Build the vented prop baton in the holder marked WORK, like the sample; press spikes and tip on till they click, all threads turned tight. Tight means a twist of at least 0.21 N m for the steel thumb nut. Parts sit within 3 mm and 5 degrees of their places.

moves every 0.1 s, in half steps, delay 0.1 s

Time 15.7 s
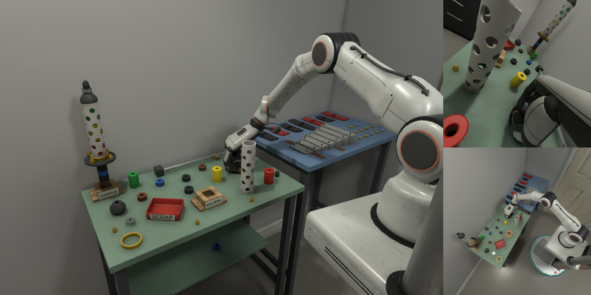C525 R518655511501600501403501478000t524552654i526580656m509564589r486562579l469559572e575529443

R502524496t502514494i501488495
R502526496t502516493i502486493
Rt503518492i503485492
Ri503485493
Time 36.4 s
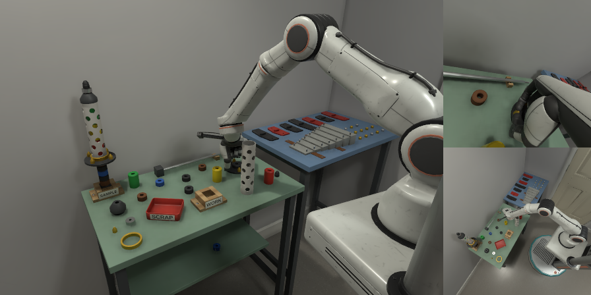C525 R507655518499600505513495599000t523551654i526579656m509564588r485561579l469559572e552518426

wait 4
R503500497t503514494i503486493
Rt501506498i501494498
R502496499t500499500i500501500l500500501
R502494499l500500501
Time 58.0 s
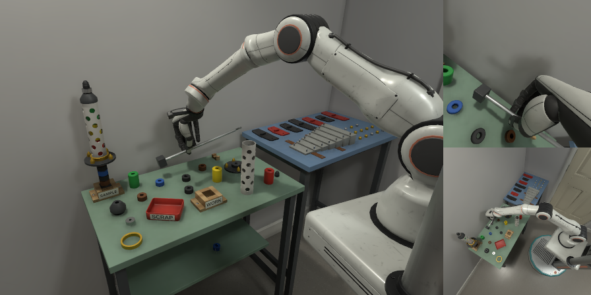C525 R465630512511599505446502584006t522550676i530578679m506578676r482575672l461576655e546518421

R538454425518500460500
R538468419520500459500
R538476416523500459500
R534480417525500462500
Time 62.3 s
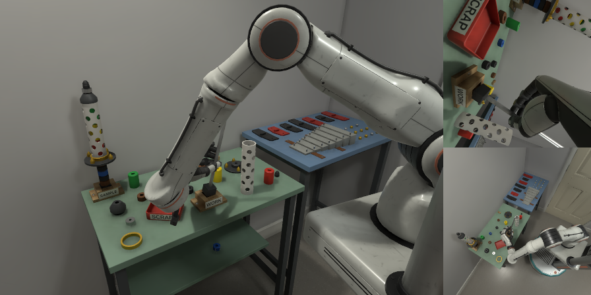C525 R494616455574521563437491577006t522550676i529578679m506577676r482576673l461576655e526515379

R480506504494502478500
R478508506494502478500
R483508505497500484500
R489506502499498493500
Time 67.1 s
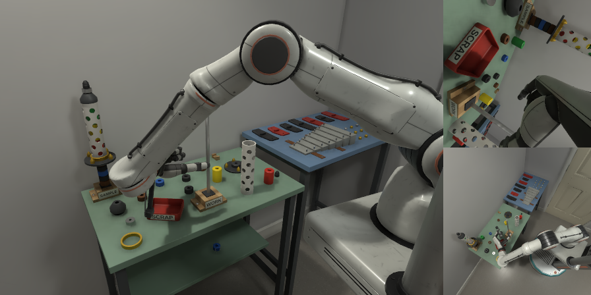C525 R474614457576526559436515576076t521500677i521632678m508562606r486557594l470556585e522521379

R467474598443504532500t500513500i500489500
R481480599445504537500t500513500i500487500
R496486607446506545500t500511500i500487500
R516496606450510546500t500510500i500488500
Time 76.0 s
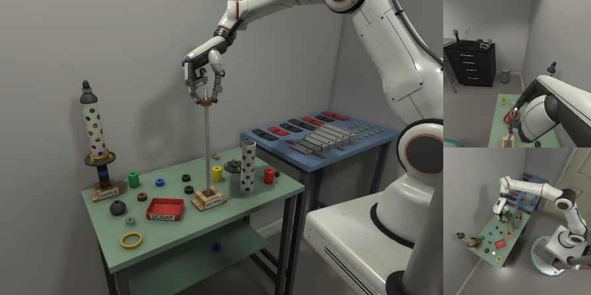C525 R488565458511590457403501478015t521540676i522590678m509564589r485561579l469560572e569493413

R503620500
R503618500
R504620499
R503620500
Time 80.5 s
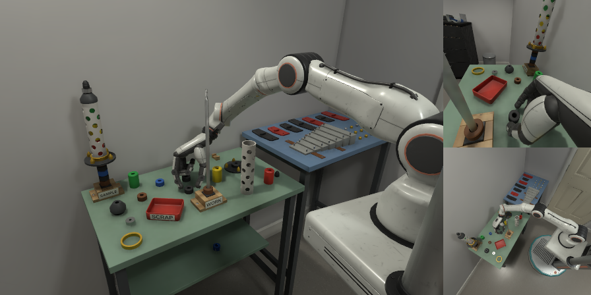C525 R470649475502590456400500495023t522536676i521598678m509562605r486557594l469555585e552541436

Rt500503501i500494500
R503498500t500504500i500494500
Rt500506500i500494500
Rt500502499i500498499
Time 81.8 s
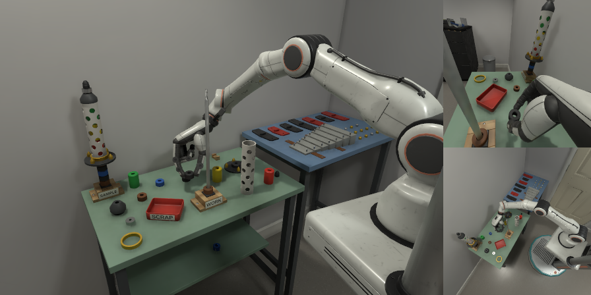C525 R471632474501590457400499495014t522541676i522590678m509563597r486557586l470557577e555527433

R519366491m500500496r499501496l500501497
R519364491m500500496l500501497
R519362491
R517362493m500501497r500502498
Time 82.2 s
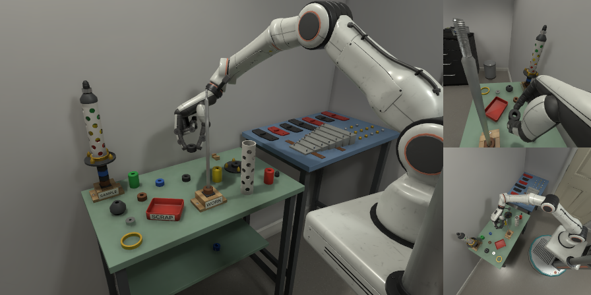C525 R474604472501590457400499495015t522541676i522590678m509563592r486558581l469559574e560510425

R519364494
R522366492
R524364487r499502499
R527366479
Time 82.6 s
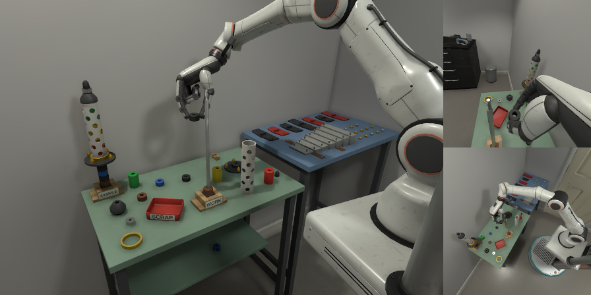C525 R478575470501590457400499495015t522541676i522590678m509564589r486560580l469559572e566499419

R530378471
R535404458
R539432453
R531470462
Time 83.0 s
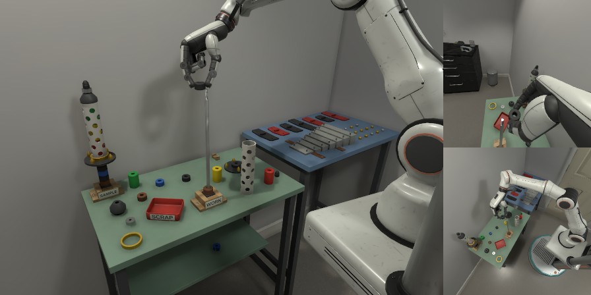C525 R484550464501590457400499495015t522541676i522590678m509564589r485561579l469559572e572490410

R519496476
R509506489
hold
R504498499500500500500
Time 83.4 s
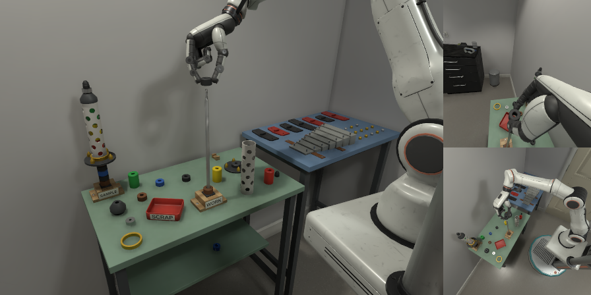C525 R488547458501590457400499495015t522541676i522590678m509564589r485561579l469559572e575485405

hold
hold
hold
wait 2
R500514500
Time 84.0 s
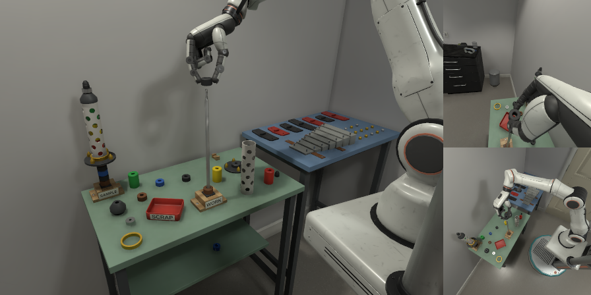C525 R488547458502590457400499495015t522541676i522590678m509564589r485561579l469559572e575485405

R496534501
R497550500499500498500
R502558499
R503568497
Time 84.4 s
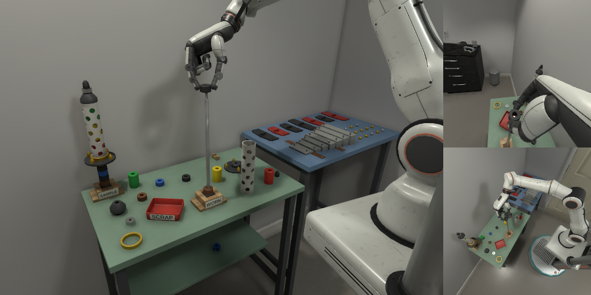C525 R488554459502590456400500495015t522541676i522590678m509564589r485561579l469559572e574486406

R504580499
R504602499
R503620500t502516496
R502630499
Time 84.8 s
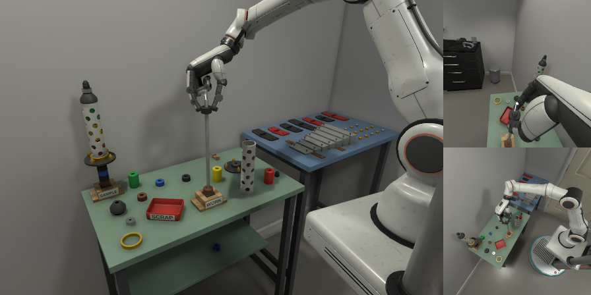C525 R488572459502590456400500495015t522541676i522590678m509564589r485561579l469559572e572489409

R502630499
R504628499
R504628499
R503628500
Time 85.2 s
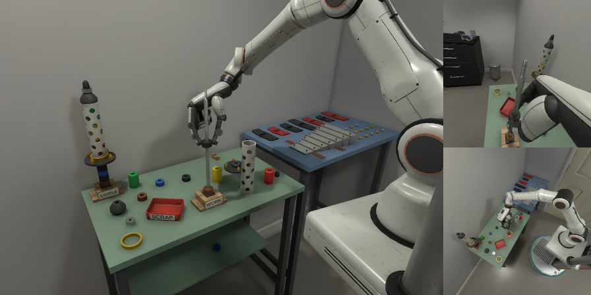C525 R488600459503590456400500495015t522541676i522590678m509564589r485561579l469559572e568496417

R500618500
R502600499
R502580499
R501554502504500502500
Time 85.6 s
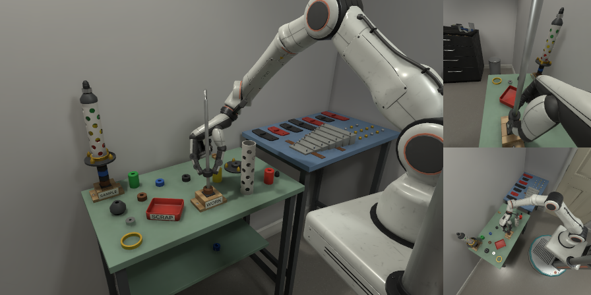C525 R488627459503589455400501495015t522541676i522590678m509564589r485561579l469559572e563508425

R503534500t501512498i501489497
R503518500t500504499i500496499
R502506499t500499500i500501500l500500501
Ri500502500l500500501
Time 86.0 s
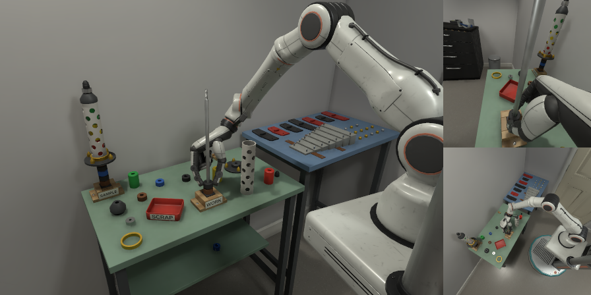C525 R488636459502590456400500495016t522540677i522590678m509564589r485561579l469559572e561512428

Rt500499500i500502500l501500500
Rt500498500i500502500l501500500
Rt500495500i500506500m500499502r500499502l501499501
Rt500492500i500508500m500500503r500500505l500499502
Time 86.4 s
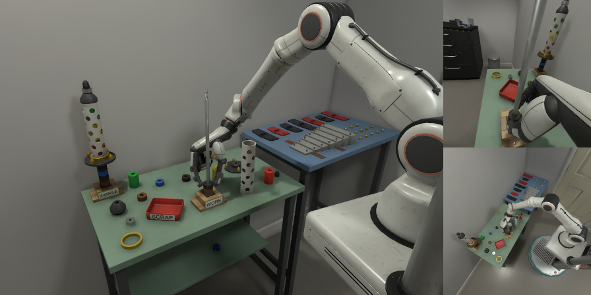C525 R488636459502590457400500495019t522538677i522593678m509564589r485561579l469559573e561512428

Rt499495500m500498512r500498505l501497507
Rt499499500m500499513r500498509l501498505
R503498503m500499511r500497508
R500492516m500499504r500500505l501498504
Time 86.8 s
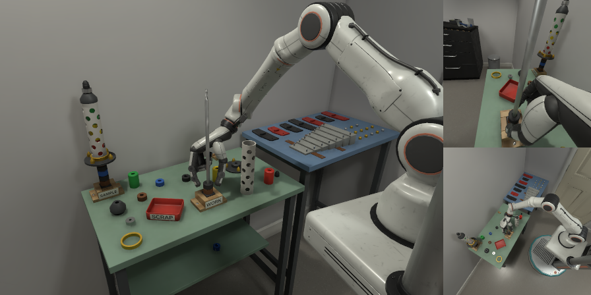C525 R488636459502590457400500495028t522531677i522600678m509561599r485559586l469556578e561512428

R499486533i499499500m500500503r500500503l501498504
R493484546500504500500r500500503
R481486557500510500500l501500502
R450496555500522500500l501501502
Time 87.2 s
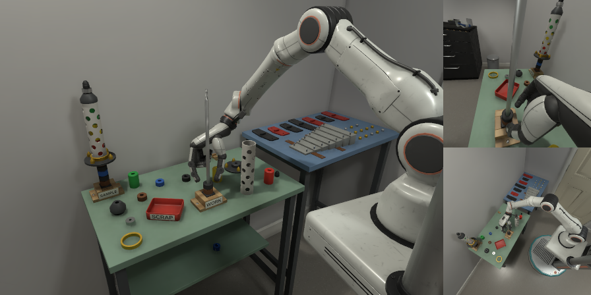C525 R487634466502590457400500496027t521533677i521601678m509561605r486558592l470554582e561515430

R419506550501532502500
R401514544501536502500l500501501
R401516544501538502500
R404514542503538503500
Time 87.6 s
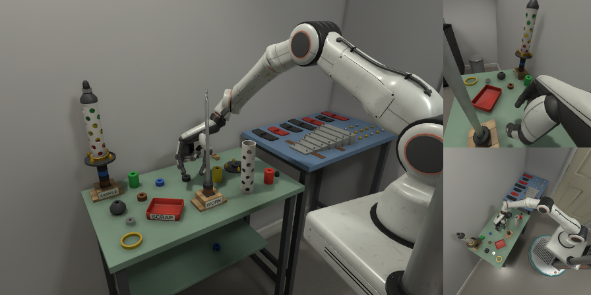C525 R471635477494590456401501516027t521533677i521600678m509561605r486558594l470555584e556524432

R408514541505536503500
R420520533505530503500
R438524523503522503500
R460524511503516503500
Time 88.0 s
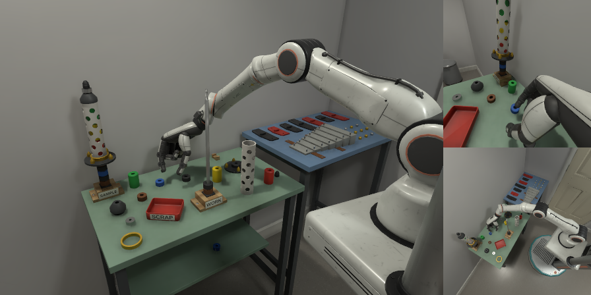C525 R451639485484590459408501539027t521533677i521600678m509561605r486558594l469555584e549533432

R477518504
R492510499
hold
R502496499501502502500
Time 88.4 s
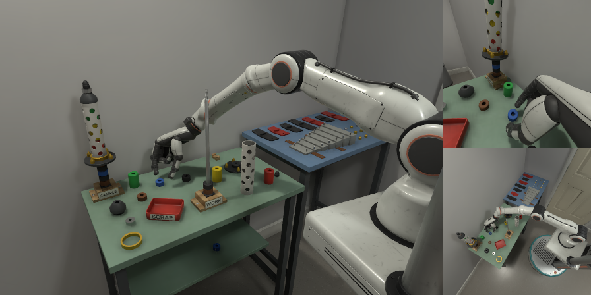C525 R445644487481590460411500545027t521533677i521600678m509561605r486558594l469555584e547539431

hold
hold
hold
hold
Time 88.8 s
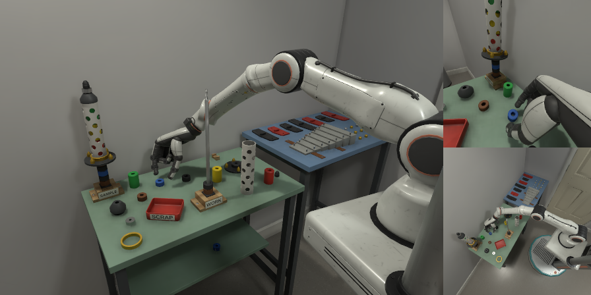C525 R444644487480590461411500545027t521533677i521600678m509561605r486558594l469555584e547538431

hold
R490512501
R479528500t500504500i500495500
R482536497t500506500i500493500
R492530499i500493500
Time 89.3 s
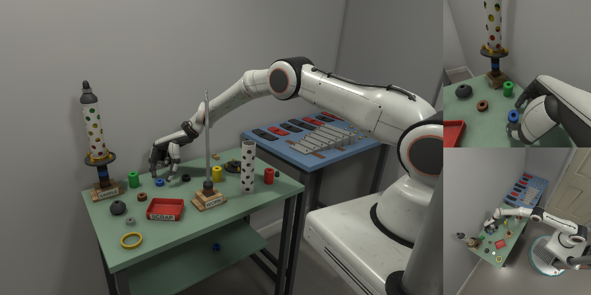C525 R441648487480590461411500545024t521534677i521598679m509561605r486558594l469555584e545543431

R498518501t500505500i500493500
R500508500t500505500i500493500
Rt500505500i501493500
Rt500503499i501495498
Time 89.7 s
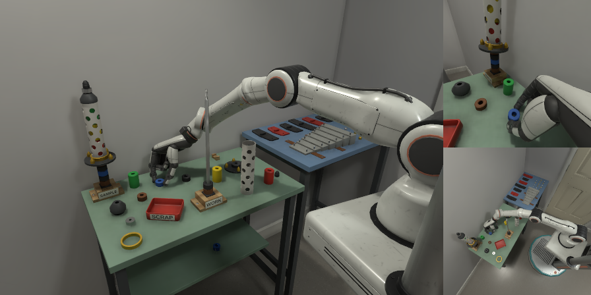C525 R441652488480590461411500545016t522540677i521591679m509561605r486558594l469555584e544548432

Rt500509497i501490496m500500497r500500497l501501498
Rt501515496i502485495m500499495r500500496l501501496
R502496499t501516496i502485496r500500496
R502478499m500500495r500500496l501501496
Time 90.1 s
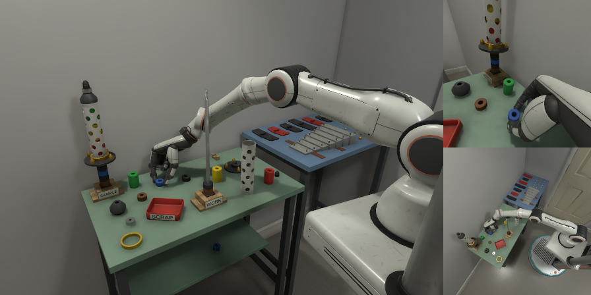C525 R440652488480590461411500545014t521540677i522589678m509561602r486558591l470556581e544548432

R503456497m500500495r500500496l501501497
R506428498r500501496l501501497
R513408494500496500500m500500496r500501496l500501497
R524392487500494500500m500500496r500501496l500501497
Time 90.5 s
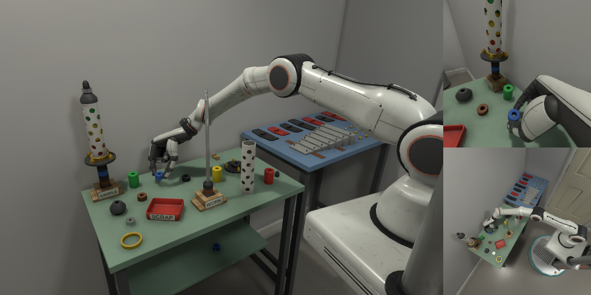C525 R441641487479590461411499545014t521540677i522589678m509561597r486558586l470557577e545541431

R534382481499492498500
R543378476499488498500t502515496m500500496r500501496l500501497
R547378475499488498500
R553380475499488498500m500501497l500501498
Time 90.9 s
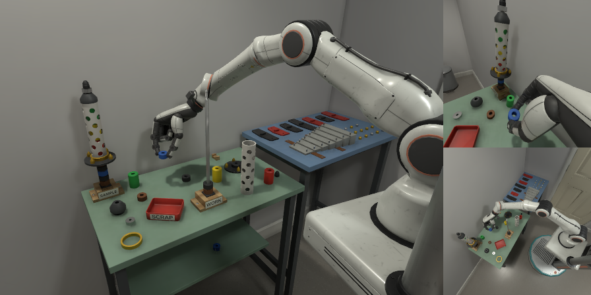C525 R448617483482590461408499540014t521540676i522590678m510561592r486559582l469559574e551521427

R557378474499486498500m500502498r499502498
R557380474497486497500
R558382476496486498500
R561384476496486498500
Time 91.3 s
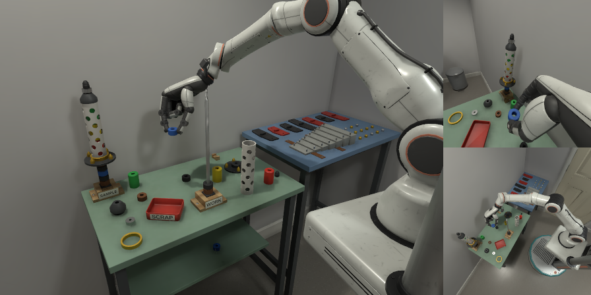C525 R460591478485590460406499533015t521541676i522590678m510563589r485561580l469559573e560504419

R563382474497486497500
R562384470497486497500
R562386467499486498500
R565390462497486500500
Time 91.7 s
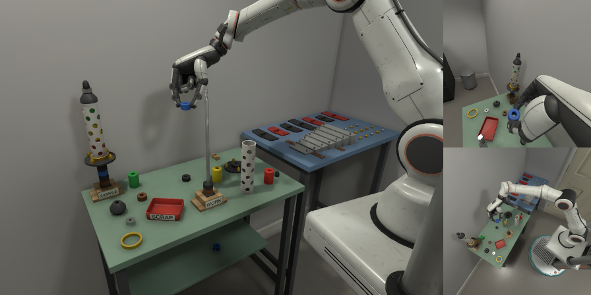C525 R473567472489590459403499524015t521541676i522590678m510563589r485561580l469559572e569492412

R564398457496486498500
R555420454497486497500
R546446452497488497500
R532476464
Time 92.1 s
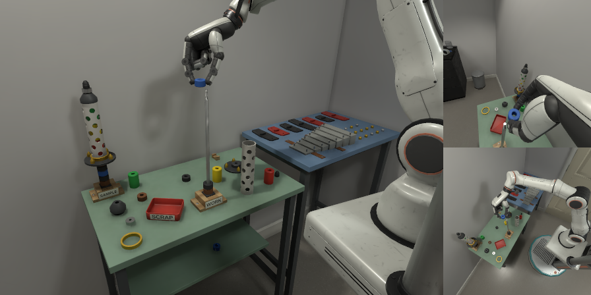C525 R485548463492591458401499516015t521541676i522590678m510563589r485561580l469559572e577484403

R521498479496494498500
hold
R506500498499498498500
hold
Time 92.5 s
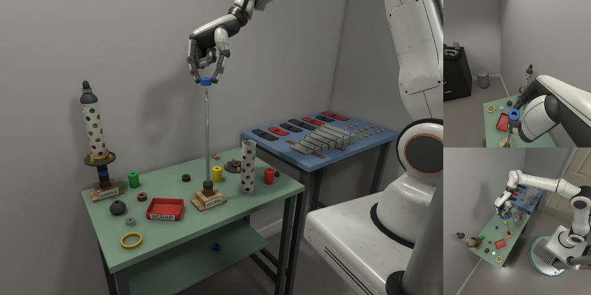C525 R488547459494590457401499513015t521541676i522590678m510563589r485561580l469559572e579481399

hold
hold
hold
hold
R503498497
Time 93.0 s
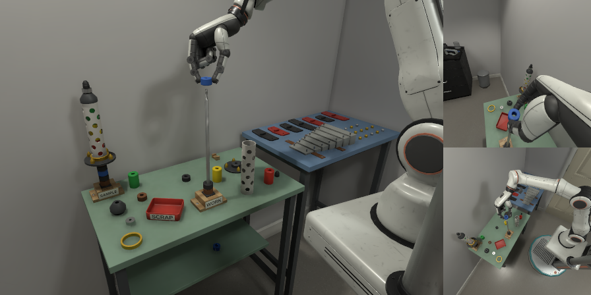C525 R489547459494590457401500512015t521541676i522590678m510563589r485561580l469559572e579481400

Rt503515497m500501500
hold
R502498499
hold
R502500499
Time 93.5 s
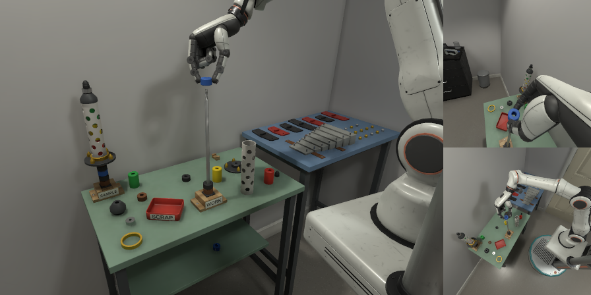C525 R488547459494590457401500512015t522541677i522590678m510564589r485561580l469559572e579481399

R502514499
R500532500
R500546500
R502556499
